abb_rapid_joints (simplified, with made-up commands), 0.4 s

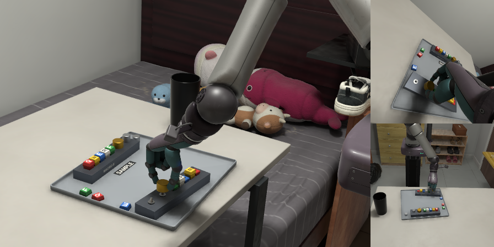R joints 3 55 39 114 61 -46 -52, 497 193 64, 0 0 -100, 100 -6 0, 14, tips 15 26 124, 15 65 125, 6 43 71, -10 41 63, -21 39 57. Torso joints 813. Base. Camera -109 1058 675, 49 -77 -41, -83 -56 5
MoveAbsJ [3.1,55.1,39.0,114.2,61.0,-46.3,-52.5], v10, fine, tool0;
g_MoveTo 13.8;
Set_thumb [14.9,25.6,124.2];
Set_index [14.9,65.5,125.4];
Set_middle [6.2,43.4,71.1];
Set_ring [-10.3,40.9,62.7];
Set_little [-21.4,39.4,56.6];
Set_torso [812.7];
Set_base [0.0,0.0,0.0];

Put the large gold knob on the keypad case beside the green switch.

MoveAbsJ [2.9,56.0,38.6,113.8,60.1,-46.4,-51.9], v10, fine, tool0;
g_MoveTo 10.4;
Set_thumb [14.8,28.3,123.6];
Set_index [15.0,63.1,125.5];
Set_middle [6.1,43.3,70.8];
Set_ring [-10.0,40.6,63.1];
Set_little [-21.0,39.4,56.9];
